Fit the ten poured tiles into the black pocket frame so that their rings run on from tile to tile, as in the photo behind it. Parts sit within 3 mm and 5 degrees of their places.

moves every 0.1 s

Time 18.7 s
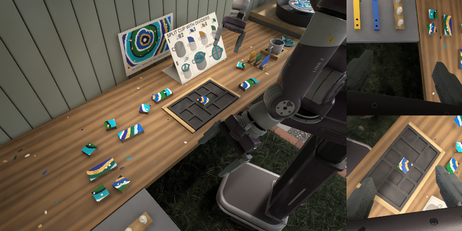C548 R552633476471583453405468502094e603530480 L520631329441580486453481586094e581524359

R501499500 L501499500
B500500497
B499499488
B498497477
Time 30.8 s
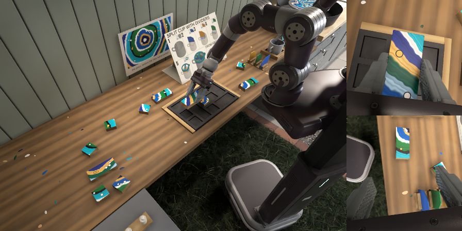C548 R637652512447584487433468567094e677549479 L518686446456581461433499574050e567580441

L549502519
L549503519
L549504518
L549506518
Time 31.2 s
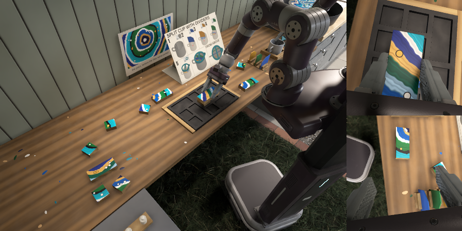C548 R637652512447584487433468567094e677549479 L536687454456581461433499574050e578580447

L548507518
L545509518
Re499500501 L540512515e519507521
L530515511501500498500e514509521
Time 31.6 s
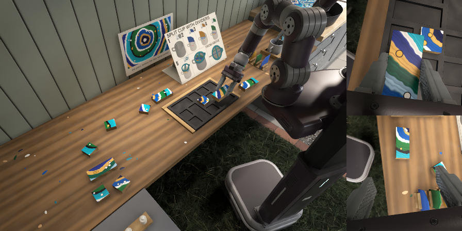C548 R637652512447584487433468567094e677549479 L557691463456581460433499574050e588583455

L521517508e510511517
L511514504
L504510500
L501507499
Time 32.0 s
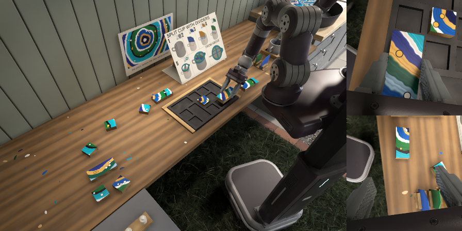C548 R637652512447583487433468567094e677549479 L563697465457582461433500574050e591587460

L500504499
hold
hold
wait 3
L499500499
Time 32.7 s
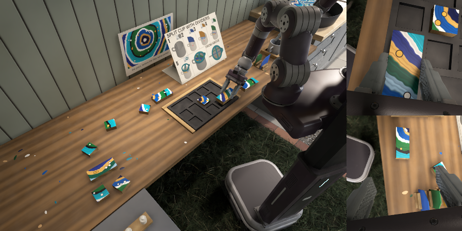C548 R637652512447583487433468567094e677549479 L563699465457582461433500574050e591588460

hold
hold
hold
L500500498
L498501497
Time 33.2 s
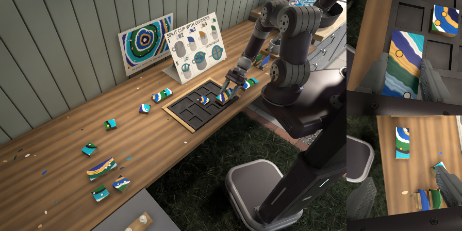C548 R637652512447583487433468567094e677549479 L562699465457582461433500574050e590588460

L497503497499500500500
L497504498
L498504499
L499504498
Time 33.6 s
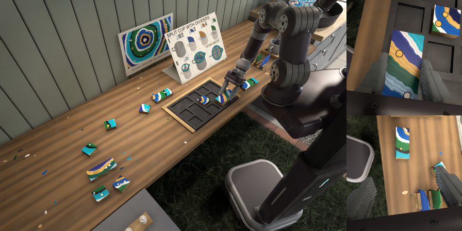C548 R637652512447583487433468567094e677549479 L561701464457581460432501574050e589590461

L500504498
L501505499
L500505499
L500503499500500499500
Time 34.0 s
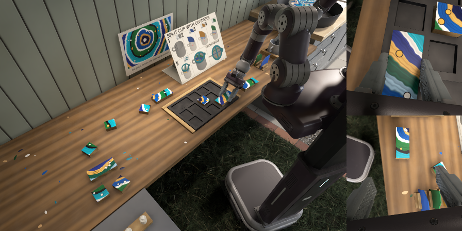C548 R637652512447583487433468567094e677549479 L561703464457581460432500574050e589592462

L500499499500500500500
hold
hold
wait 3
L501499499500500500510
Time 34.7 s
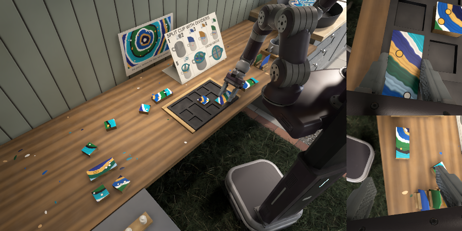C548 R637652512447583487433468567094e677549479 L561703464457581460432501574050e589592462

L501499499500500499505
hold
L500492499
L500480499
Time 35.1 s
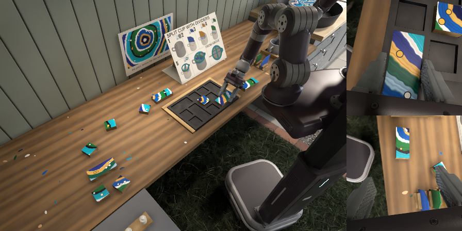C548 R637652512447583487433468567094e677549479 L561703464458582460432501574055e589590461

L492473498500502500500
L480473496500505501500
L466478494500509501500
L454484492500512501513
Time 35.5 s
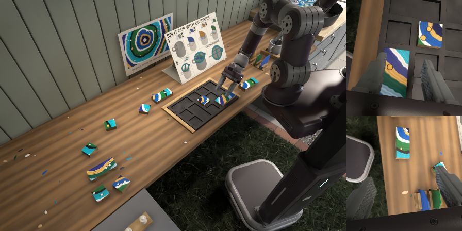C548 R637652512446583487433468567094e677549480 L553691463455582464438501579055e585581455

L448489492500513501500
L447492491500514501500
L447494491499515501500
L447495491500515502500
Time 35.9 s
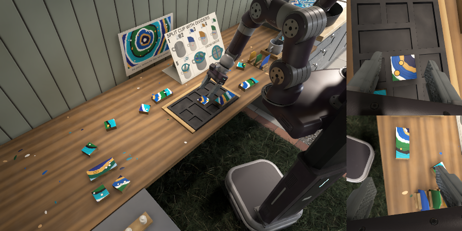C548 R637652512447583487433468567094e677549480 L531688459450582474456501590068e574578448

L448497492500514502500
L448498492500514501500
L448499492500515501500
L448500491500515502500
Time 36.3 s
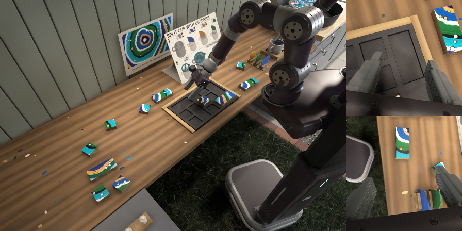C548 R637652512447583487433468567094e677549480 L508688456445582485475501597068e563579441

L448501491500515502500
L448503491500515501500
L448504492500514501500
L449505492501514501500
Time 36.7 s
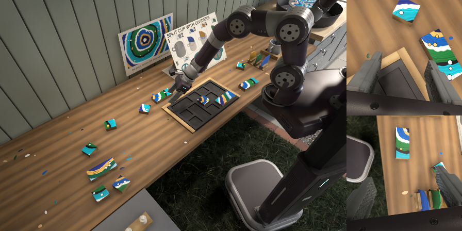C548 R637652512447583487433468567094e677549480 L486690453443582497497501600068e551584434

L449507491501515501500
L449509491500515501500
L457510493500512501500
L468511495501509501500
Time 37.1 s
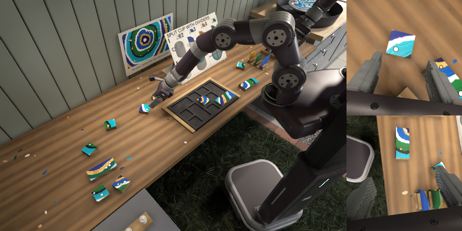C548 R637652512447584487433468567094e677549479 L465695449444582509517500599068e538593428

L482508497501506501500
L493504498
hold
hold
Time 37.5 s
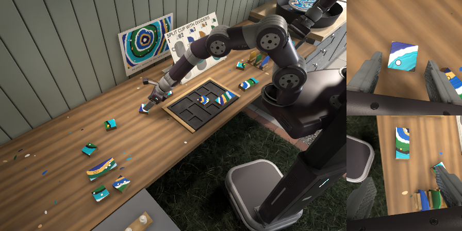C548 R637652512447584487433468567094e677549480 L460697448444582513522500598068e535597427

L501499500
hold
hold
hold
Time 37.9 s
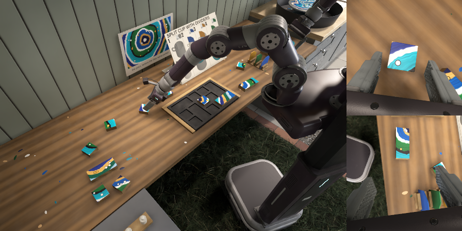C548 R637652512447584487433468567094e677549480 L460698448444582513522500598068e536597427

hold
L503498500
hold
hold
L499500499
